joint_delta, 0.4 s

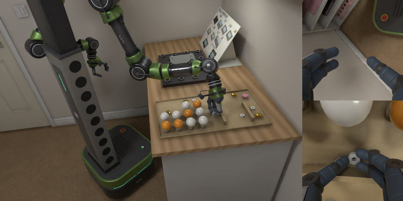R joints 56 11 89 -35 -80 -120, 298 -662 821, 0 0 -100, 45 89 0, 10, tips 0 -14 146, 12 14 146, -12 13 146. L joints -1 -51 131 0 -97 1, 164 219 790, 39 0 -92, -92 0 -39, 46, tips 0 32 145, 12 -31 147, -12 -30 147. Torso joints 641. Base. Camera -439 -1171 1594, 46 65 -61, 75 -65 -12

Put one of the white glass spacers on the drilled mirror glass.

R498505557505448464490t500503498i500498499m500497500 L501500500500500499501t500501500i500500500m500500500
